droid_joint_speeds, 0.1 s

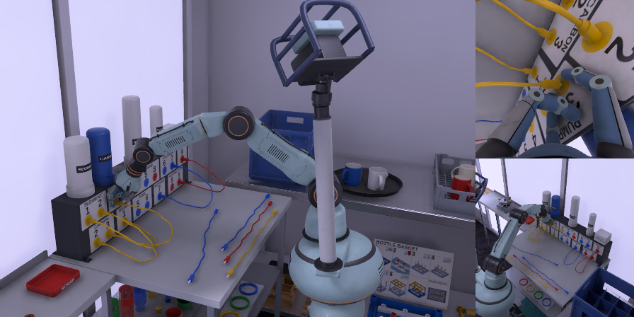R joints -18 41 68 -18 38 29, 701 184 144, 49 -1 -87, 87 -1 49, 38, tips 0 28 100, 25 5 144, -26 7 145. Torso joints 286. Base. Camera -283 1545 889, 33 -88 -33, -93 -36 2

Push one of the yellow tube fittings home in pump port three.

[0.00, 0.01, -0.01, 0.01, 0.00, -0.01, 0.71, 0.000, 0.000, 0.000, -0.005, 0.018, 0.007, 0.000, 0.000, 0.000, 0.000, 0.000, 0.000, 0.00]
